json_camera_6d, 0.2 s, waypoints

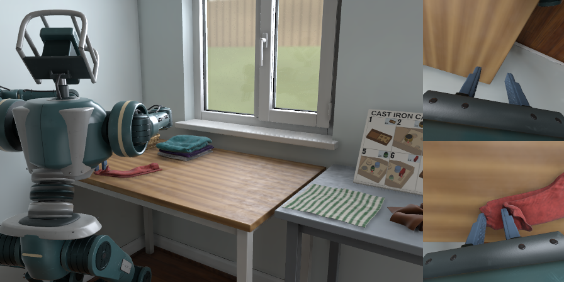R -485 120 1663, 1 97 25, 93 8 -36, 30. L -647 3 1704, -23 91 35, -44 23 -87, 47. Base. Camera 1291, -1 -97 -24
{"right": {"position": [-0.485, 0.120, 1.663], "rotation": [0.365, -0.232, 0.901, 0.931, 0.079, -0.357], "gripper": 0.030}, "left": {"position": [-0.647, 0.003, 1.704], "rotation": [0.868, 0.353, -0.348, -0.440, 0.227, -0.869], "gripper": 0.047}, "base": [0.000, 0.000, 0.000]}

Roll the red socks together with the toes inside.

{"right": {"position": [-0.485, 0.124, 1.664], "rotation": [0.365, -0.233, 0.901, 0.931, 0.079, -0.357], "gripper": 0.030}, "left": {"position": [-0.647, 0.003, 1.705], "rotation": [0.868, 0.353, -0.348, -0.440, 0.227, -0.869], "gripper": 0.047}, "base": [0.000, 0.000, 0.000]}
